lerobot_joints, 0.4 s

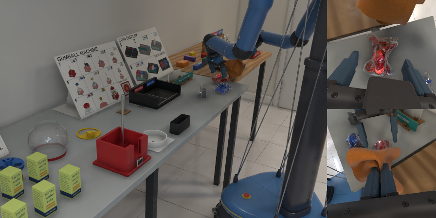R joints 5 19 68 55 -96 82, 528 -70 902, -8 82 -57, 100 9 0, 7. L joints -7 12 80 24 -87 -79, 516 75 841, 4 -41 -91, -100 -9 0, 88. Torso joints 752. Base. Camera -1175 1435 1508, 79 -47 -39, -49 -87 4
{"right_j1.pos": 4.5, "right_j2.pos": 18.7, "right_j3.pos": 67.9, "right_j4.pos": 54.6, "right_j5.pos": -96.2, "right_j6.pos": 81.6, "right_grip.pos": 8, "left_j1.pos": -6.6, "left_j2.pos": 11.9, "left_j3.pos": 80.4, "left_j4.pos": 23.6, "left_j5.pos": -87.2, "left_j6.pos": -78.5, "left_grip.pos": 94, "t1.pos": 752.5, "forward.pos": 0.0, "left.pos": 0.0, "turn_left.pos": 0.0}

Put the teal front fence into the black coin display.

{"right_j1.pos": 4.5, "right_j2.pos": 18.9, "right_j3.pos": 67.7, "right_j4.pos": 54.5, "right_j5.pos": -96.3, "right_j6.pos": 81.6, "right_grip.pos": 5, "left_j1.pos": -4.9, "left_j2.pos": 11.5, "left_j3.pos": 88.4, "left_j4.pos": 23.9, "left_j5.pos": -95.0, "left_j6.pos": -77.1, "left_grip.pos": 94, "t1.pos": 752.5, "forward.pos": 0.0, "left.pos": -0.2, "turn_left.pos": 0.0}
